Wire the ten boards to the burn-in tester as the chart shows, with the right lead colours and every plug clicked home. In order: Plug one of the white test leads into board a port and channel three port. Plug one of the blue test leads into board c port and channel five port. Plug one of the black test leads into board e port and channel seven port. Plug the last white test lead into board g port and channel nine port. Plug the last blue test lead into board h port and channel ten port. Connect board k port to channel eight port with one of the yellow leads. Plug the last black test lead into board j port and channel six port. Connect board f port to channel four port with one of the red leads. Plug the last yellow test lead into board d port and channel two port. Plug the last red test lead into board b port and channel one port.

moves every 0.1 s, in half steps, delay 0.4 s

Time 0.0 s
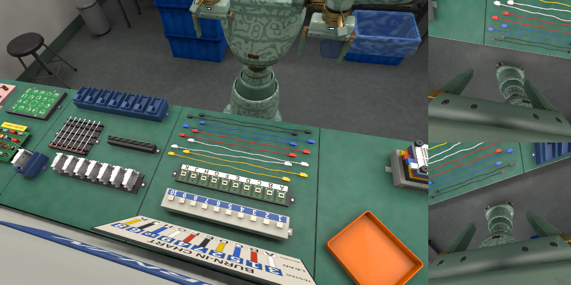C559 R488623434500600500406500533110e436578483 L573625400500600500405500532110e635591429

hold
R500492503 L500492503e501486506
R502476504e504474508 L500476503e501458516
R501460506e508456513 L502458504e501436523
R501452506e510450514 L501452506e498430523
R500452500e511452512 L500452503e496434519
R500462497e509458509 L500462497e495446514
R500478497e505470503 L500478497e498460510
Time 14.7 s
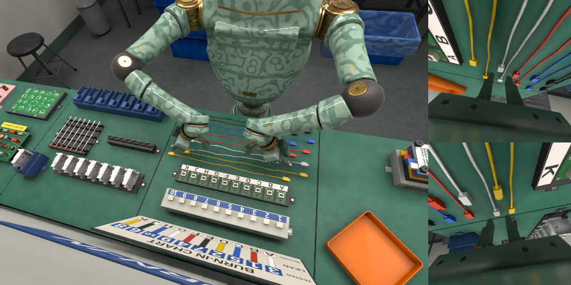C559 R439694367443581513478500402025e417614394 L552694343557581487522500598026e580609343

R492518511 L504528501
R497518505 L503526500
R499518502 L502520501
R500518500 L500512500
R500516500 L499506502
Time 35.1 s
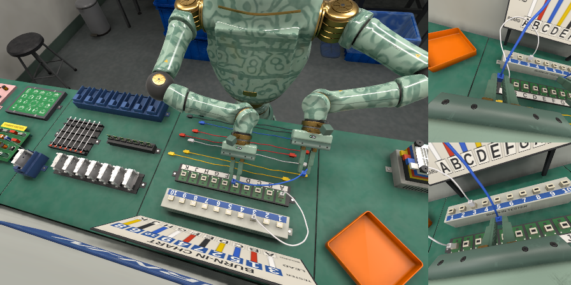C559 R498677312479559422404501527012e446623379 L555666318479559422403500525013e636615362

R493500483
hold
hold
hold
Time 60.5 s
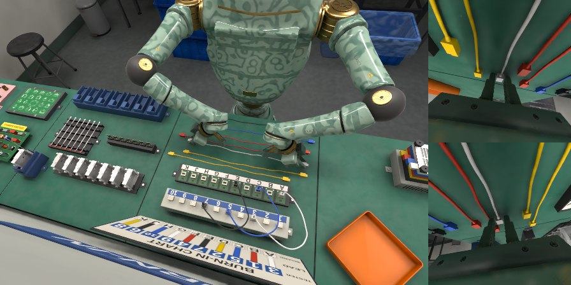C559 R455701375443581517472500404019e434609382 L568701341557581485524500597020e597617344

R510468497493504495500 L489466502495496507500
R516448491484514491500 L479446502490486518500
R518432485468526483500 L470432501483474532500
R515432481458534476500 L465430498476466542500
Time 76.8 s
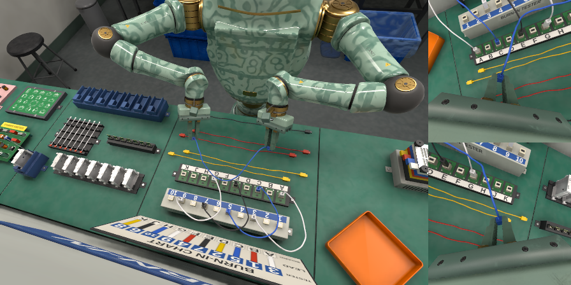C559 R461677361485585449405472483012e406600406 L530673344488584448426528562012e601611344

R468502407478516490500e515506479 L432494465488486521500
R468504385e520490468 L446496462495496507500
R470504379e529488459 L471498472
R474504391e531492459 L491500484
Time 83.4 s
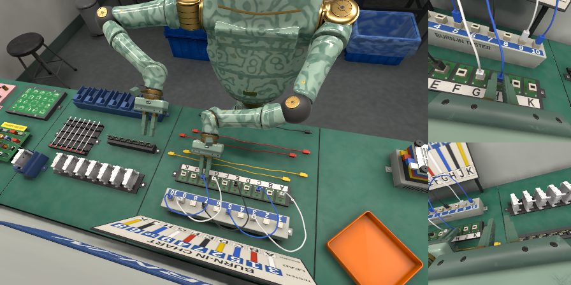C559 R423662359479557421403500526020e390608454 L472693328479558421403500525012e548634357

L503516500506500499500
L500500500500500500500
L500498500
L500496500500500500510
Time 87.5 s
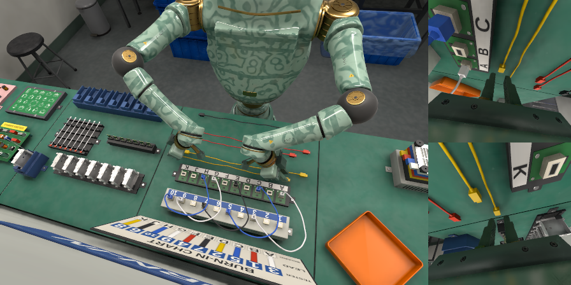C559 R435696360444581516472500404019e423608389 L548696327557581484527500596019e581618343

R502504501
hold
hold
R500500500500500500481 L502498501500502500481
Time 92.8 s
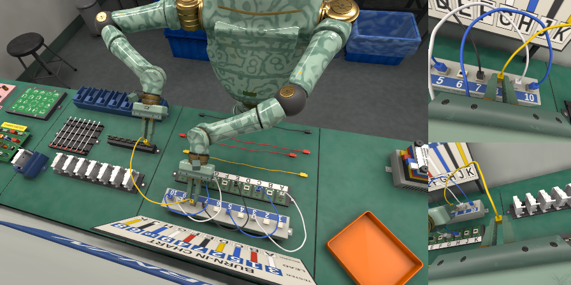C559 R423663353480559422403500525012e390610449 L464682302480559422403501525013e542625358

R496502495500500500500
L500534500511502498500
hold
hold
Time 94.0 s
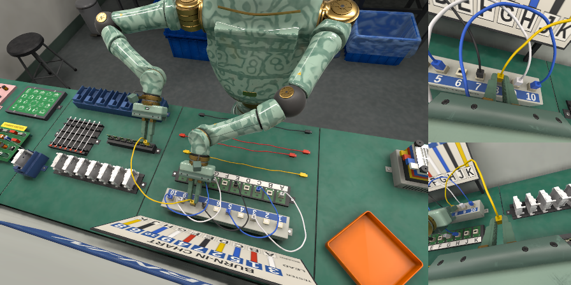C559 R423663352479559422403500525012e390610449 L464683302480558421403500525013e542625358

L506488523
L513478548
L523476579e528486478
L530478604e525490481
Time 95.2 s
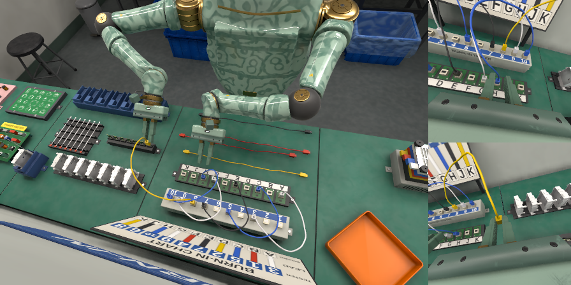C559 R425664352480559422403500525012e390610447 L476676336479559422403500526021e551623352

R555566456 L565488477e566484485
R527556458501500498500 L541494487e539490493
R507542466 L519498494
R498530474
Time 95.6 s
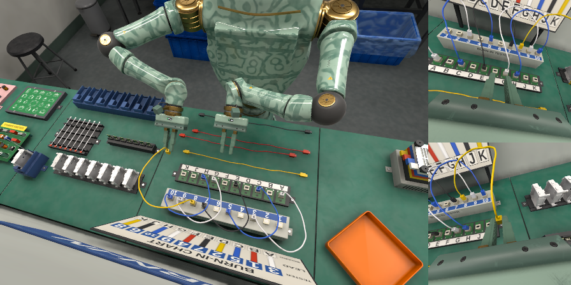C559 R443675346479559422403500525012e396618425 L497672340479559422403500526021e567621346

R498514486 L503498500
hold
hold
hold
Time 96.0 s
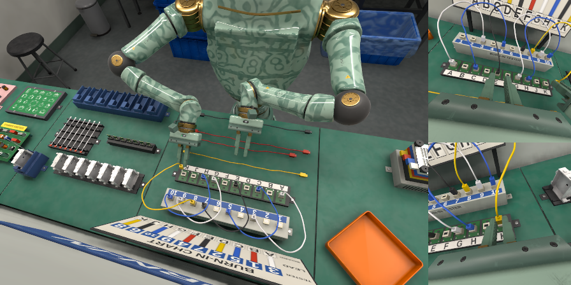C559 R451687337479559422403500526012e404626413 L507670337479559422403500525021e577619344

hold
R500506500
R501512498e505502493
R503514500e509504491
R502516501
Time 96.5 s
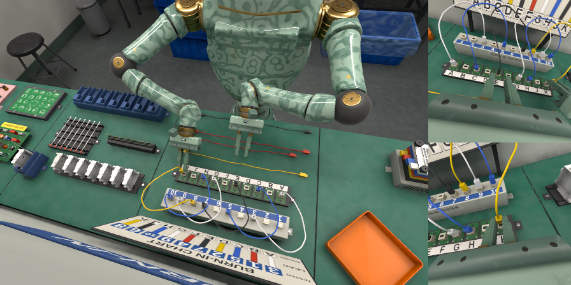C559 R450689336480559422403500525012e405627412 L507670337480559422403500525021e578619344

R500520503
R498526503503500500500
R498536506510500497500
R497540508512502496500
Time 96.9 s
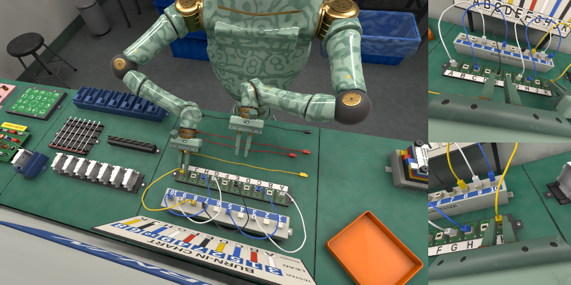C559 R451692335479559422403500525012e406628411 L507670337480559422403500525021e578619344

R496544509
hold
R496544509515500496500 L496502495
hold
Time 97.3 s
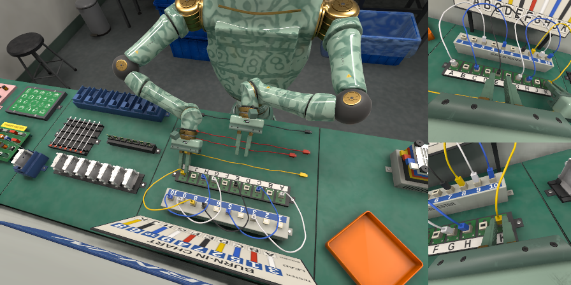C559 R451694335479558421403500525012e406629411 L507670337480559422403500525021e578619344

hold
R499522504508500499500e502498494
R500502503502500501500e501496496
R502498501500500500500
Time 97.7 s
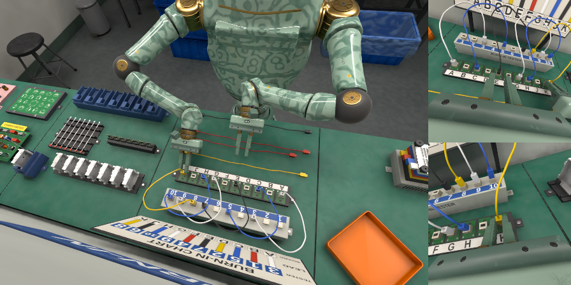C559 R451694335479558421403500526012e406630411 L507670337480559422403500525021e578619344

R502498501500500500510
R500498500500500500508
hold
R499498502
R501496506 L503500502
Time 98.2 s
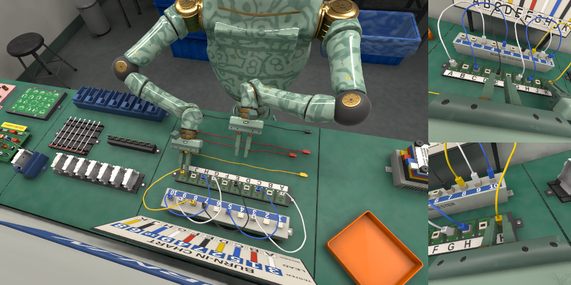C559 R451694335479557421403500526012e406630411 L507670337480559422403500525021e578619344

R507486522 L522500513503504495500
R510476541 L543502525506510487500
R515470559505496503500e482488522 L559502534514522473500
R516470567511490508500e482478519 L566506539522530462500
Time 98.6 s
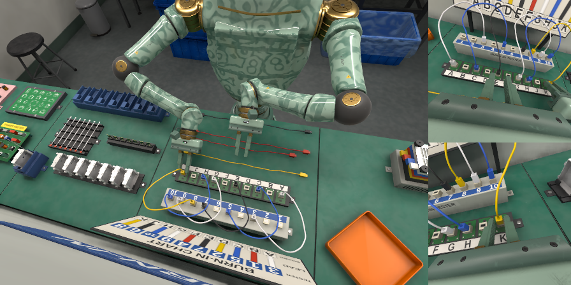C559 R451694335479557421403500526020e406629411 L507670337480559422403500525021e578619344

R517476563524482514500 L564510535525534457500
R516484557537472521500 L560514530525536457500
R514490549543466525500 L558516526525534457500
R515494542542466524500 L553514522522530462500
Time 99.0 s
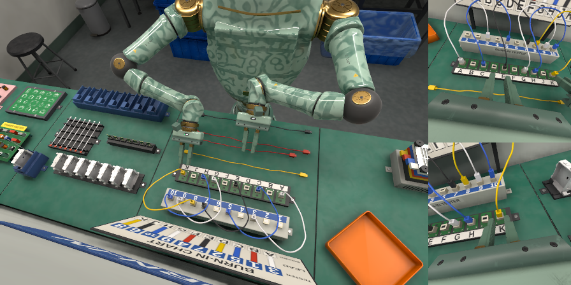C559 R453689344480559422403499524020e403628415 L515670341479565427406508534021e584616343

R509498526526478516500e501486496 L531510515514518476500
R503500510511492505500e498518510
Re497536518
R498500499500500500505e498540520 L499498502500500500505
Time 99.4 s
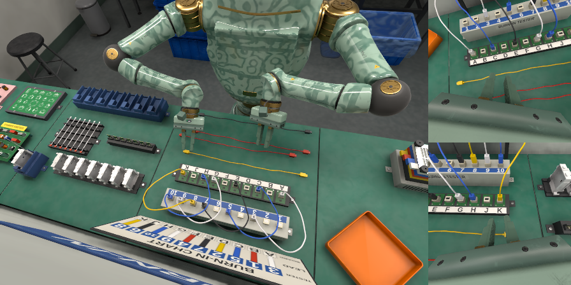C559 R456685356484573434402482503020e401620416 L528673348486583445424527559021e596609343

R504498512511490508500e501520508 L519504508505508489500
R512498535529476518500 L545510519514520473500
R521494554542468524500 L561516528521530463500
R525492566545464527500 L568520533523532460500
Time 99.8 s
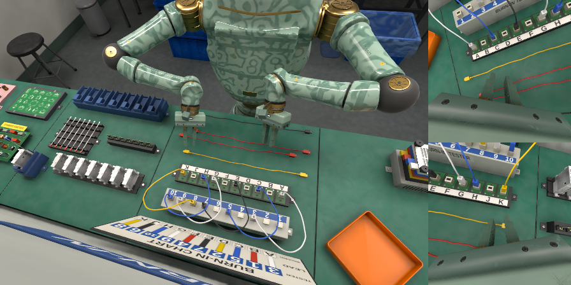C559 R457685359485580442403476491020e400622417 L532674350491587452432530567021e598608344

R526494574547464528500 L568520535523532460500
R525496579547464528500 L566522539523530460500
R527500577547464528500 L566524539523530460500
R526506574548464526500 L564526537523532460500
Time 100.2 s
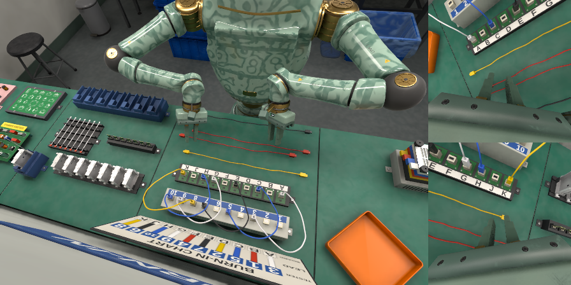C559 R459684366484588455409469472024e401622415 L540676354500592461448534578026e602606344

R523510572548464526500 L561530538523532460500
R518516569547464528500 L559532538523532460500
R511520568547464528500 L554532538522532462500
R505520569547464528500 L551532538522530462500e462534495
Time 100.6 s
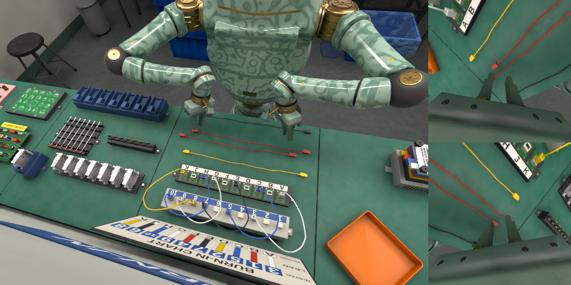C559 R465683382474595480429467438025e409616403 L554681362520595475478529593026e604605345

R499520568540468523500 L550528540518526467500
R491522562531476519500 L553522542514520473500
R490526549521486512500 L545518537509512484500
R493528527e503542507 L529514525
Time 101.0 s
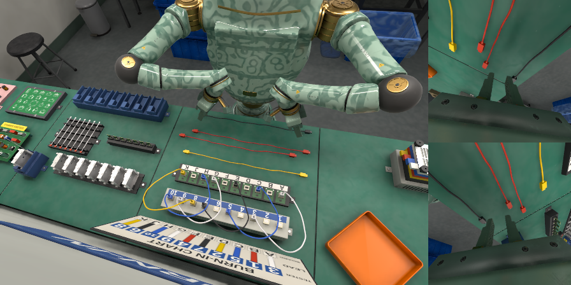C559 R468686397458591503455482413025e423614389 L567688370542589483508515599026e599609344

R498522510502498501500e492536511 L514510515
hold
hold
hold
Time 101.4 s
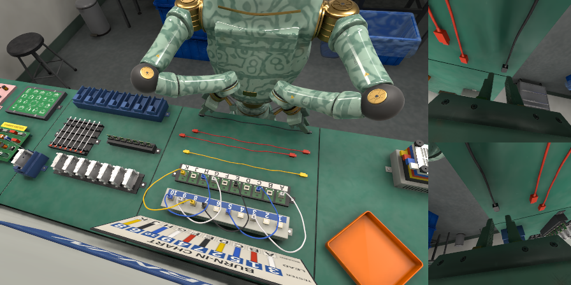C559 R467692410443581515474500403025e434621384 L579694379557581485526500597026e595616344

hold
hold
L500500500
hold
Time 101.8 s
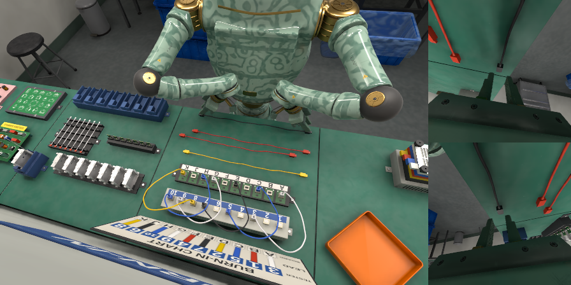C559 R467694411443581515475500403025e433623385 L580695380557581485525500597026e595617344

L500500500
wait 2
R497510498500498500494 L500510497500494500494
R496522495501496498500 L502520494498490499500
R496526495 L502524497500492500500
R497526498 L501524498
R499520502 L500518500500500500500
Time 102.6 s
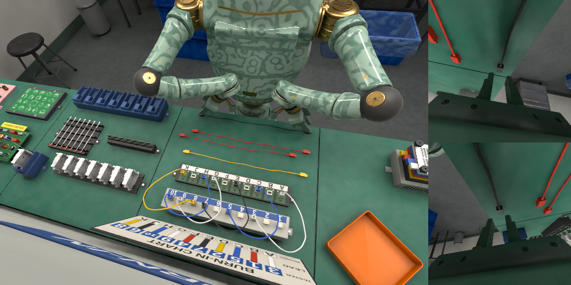C559 R466695410443581514475500403021e433624385 L580696380557581486523500597026e596618344

R502512501 L500510500
L499506502
hold
hold
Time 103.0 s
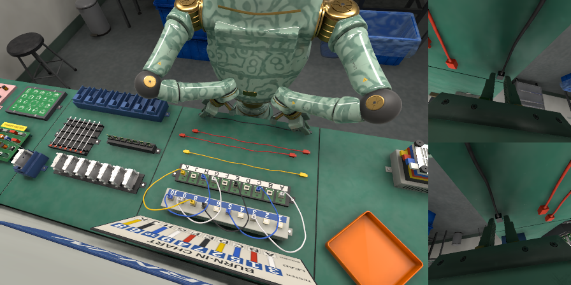C559 R466700410443581514476501403019e432627386 L580700379558581488520500598020e597620345

hold
R500500500500500500480 L500498500500500500480
hold
hold
hold
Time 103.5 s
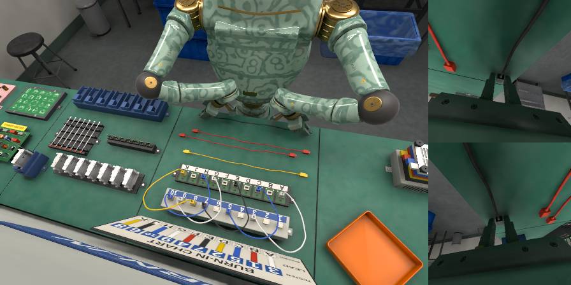C559 R466701410443581514476500403019e432629387 L580701379558581488520500598020e596622345

R503494500 L497494500
R504484498498502499500 L493486500499498502500
R514474480491508496500e497480493 L474478489494492508500e501484496
R529466452479516488500e491472496 L445472471489484519500
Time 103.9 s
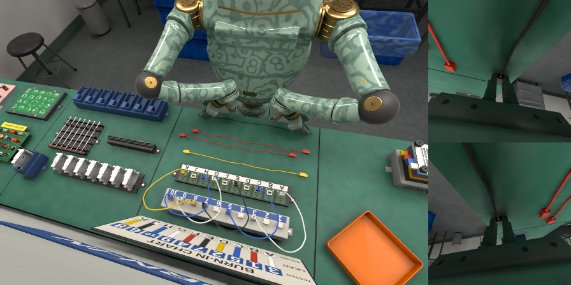C559 R466701410443581514476500403012e432629387 L580701379558581488520500598013e596622345

R532462430469526481500e479464502 L429464458481476531500
R522458423460534477500e462464515 L430456456475470539500
R509454424455538473500 L431450459473464545500
R494452428453538472500 L430450461472464547500
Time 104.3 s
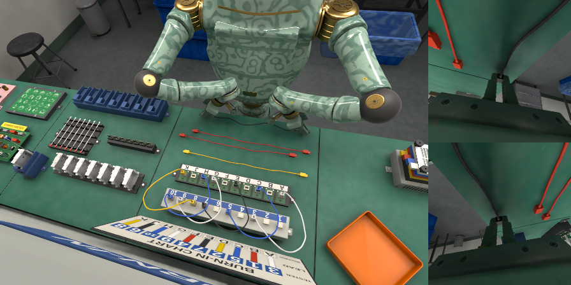C559 R468697407446583512472496404012e432626386 L575698377554583488516504599013e596620344

R480452427452538474500 L424454459472464547500
R471452426452538474500 L416458456471462548500
R463456428453538472500e428504574 L412466455472464547500
R453462428452538471500 L407474452471464545500
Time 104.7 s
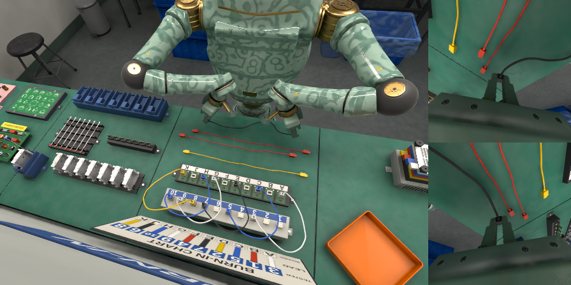C559 R472688390463593498447477419012e424618389 L560688367532593482488523597013e600611344

R447472426451538473500 L402482451471464545500
R443478424452538474500 L398488451471464548500e452528496
R444484429452538474500 L404490452471464548500e451536497
R449490437452538474500 L415492458470464547500
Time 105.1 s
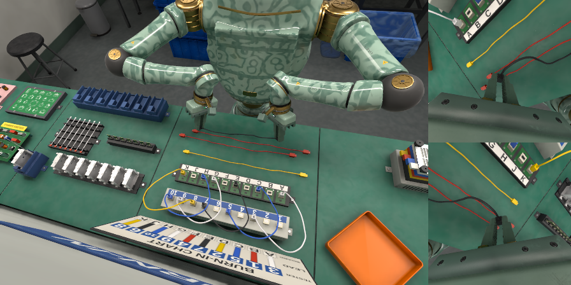C559 R466678374479594473421467449012e409615402 L542680357506594467453532582013e600607344

R456492447452538471500 L423492461470464547500
R464494458452538471500 L431494459471464548500
R468490465457534475500 L430498454475468543500
R473486469463530479500 L420500439476472537500
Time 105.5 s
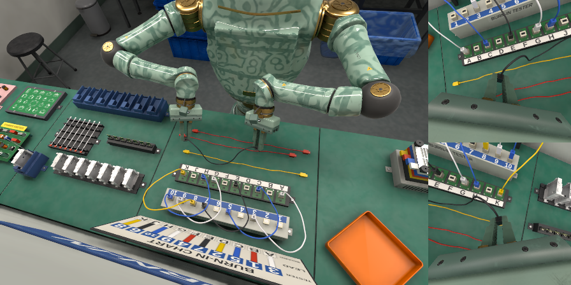C559 R454674358484583446405473486012e399619419 L521677346487583446422526558013e590611343

R480480479474520484500 L417502427483480525500e443522512
R487474494487510494500 L425506418e450502509
R495474504 L440506407e468488504
R499482504 L458506393e479486502
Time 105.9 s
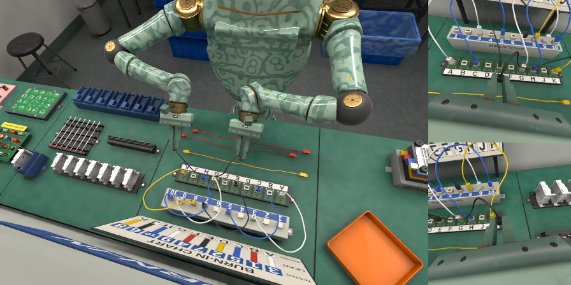C559 R446672349482564426402494519012e396625429 L505676336480565427405506532013e579620344

R500492500 L470506393e484488501
R501498498 L477506411e483494503
R501500498 L484504433e485498504
R500498500 L489502453e485500504
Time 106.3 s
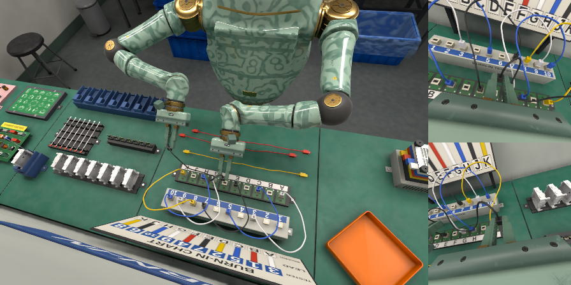C559 R443667348479559422403500526012e395625431 L490677317480559422403500525013e568622346

L493504471e490502503
L499504487e496502502
hold
hold
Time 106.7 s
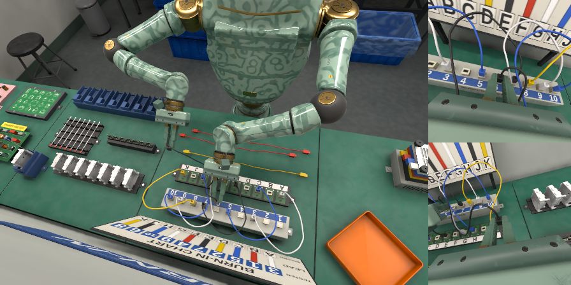C559 R443666347479559422403500526012e395625431 L485678298480559422403500525013e563620347

hold
hold
L500498500499500502500
hold
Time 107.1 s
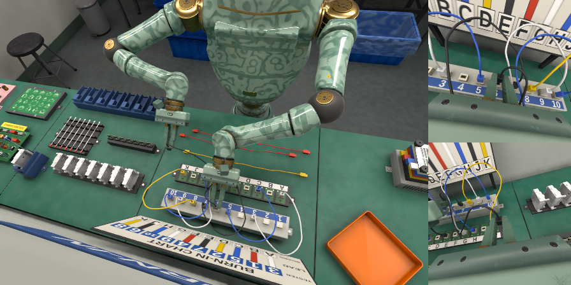C559 R443666347479559422403500526012e395624431 L485678296479559422403500526013e563620347

L500500503
L500506503
L499512502
L499516502
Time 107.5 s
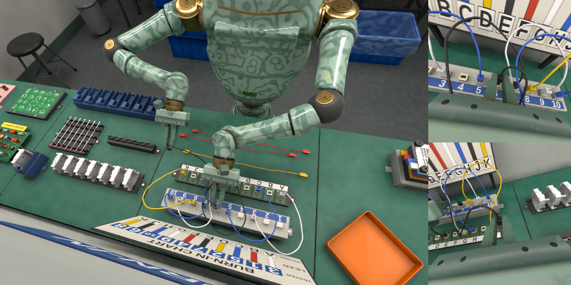C559 R443666347479559422403500526012e395624431 L484678296479559422403500526013e563620347

L499516502
L502520501
L503526500503500500500
L503540500508500499500
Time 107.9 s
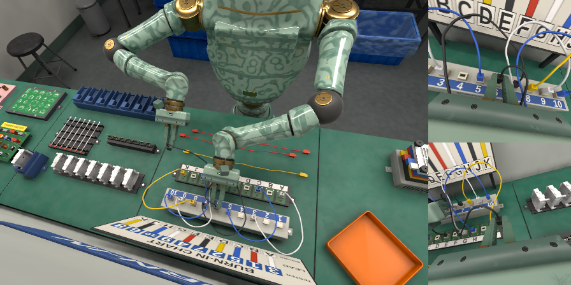C559 R443666347479559422403500526012e395624431 L484680296479559422403500526013e563621347

L503542500511500498500
L503544500
hold
hold
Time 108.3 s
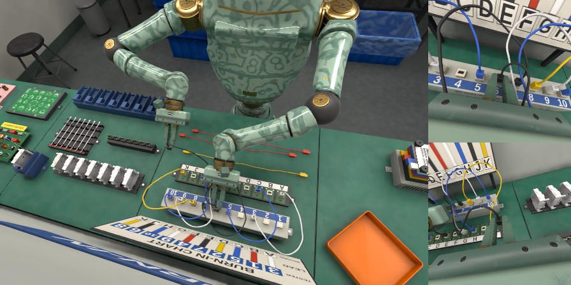C559 R443666347479559422403500526012e395624431 L484683296479558421403500526013e562624348

hold
L500522500506500499500e496498499
L500502500500500500500
R499500494 L500498500500500500500
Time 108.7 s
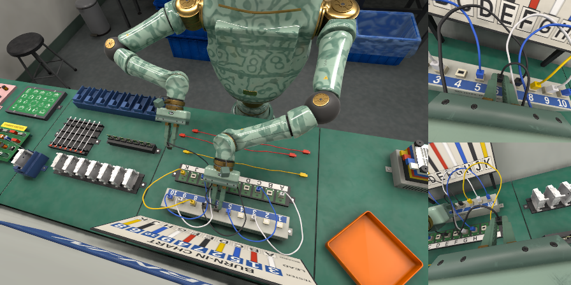C559 R443666348479559422403500526012e395624431 L484683296479558421403499526013e562624348

L500498500500500500510
L498498499500500500508
L500496503
L506488519
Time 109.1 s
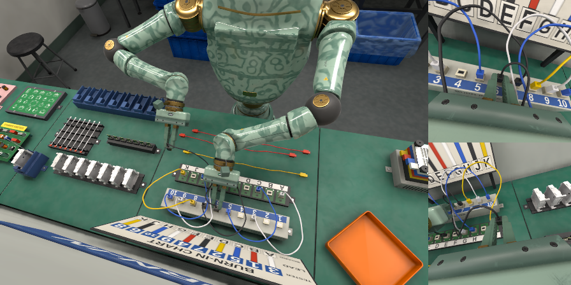C559 R443666347479559422403500526012e395625431 L484683296479557421403499525013e562623348

L513480544
L520478573e525490493
L527478594e525494493
L529482605e519504497
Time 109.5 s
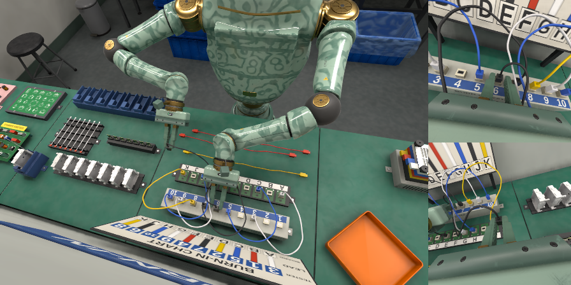C559 R443666347479559422403500526012e395625430 L485682298479558421403499526021e563623347

R502502501 L532488605e513514499
R508504499 L537490604e512518501
R519512497 L547488596e516520501
R544528489 L566482566e537510496
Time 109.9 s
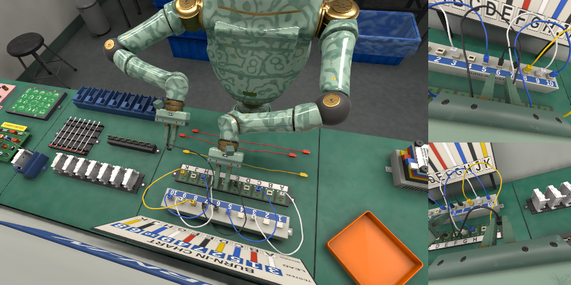C559 R443666347479559422403500526012e395624431 L489678314478557421403499526021e567622346

R566544483 L584478534e562500492
R573558468 L587478502e576486489
R563566459e552546439 L575480484e575478491
R540564457 L551488482e554482496
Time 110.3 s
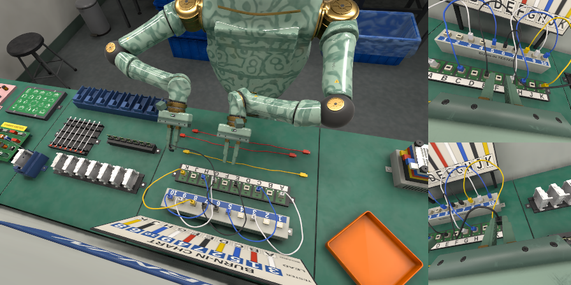C559 R446668346479559422403500526012e396626429 L498675335478558421403499526021e571625346

R516550460 L527494489e530490499
R503538468 L511498495e513496499
R497526476 L504498498e504498501
R496514488
